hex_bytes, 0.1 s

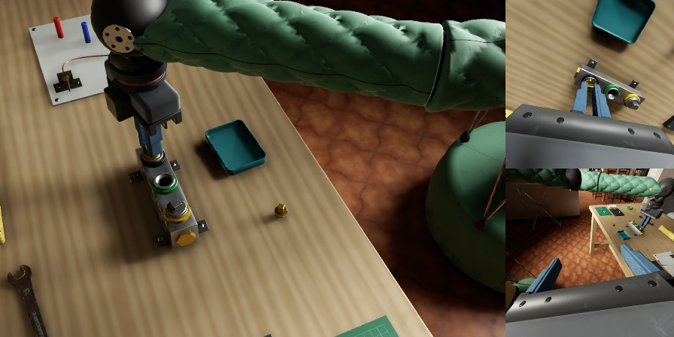R 174 433 1071, 13 38 -92, -94 -26 -24, 110. L -130 620 568, 0 100 0, 59 0 -80, 11. Camera 693, 1 76 65, 100 -2 0

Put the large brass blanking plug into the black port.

8008008008008008000008007FF800800800800CAC
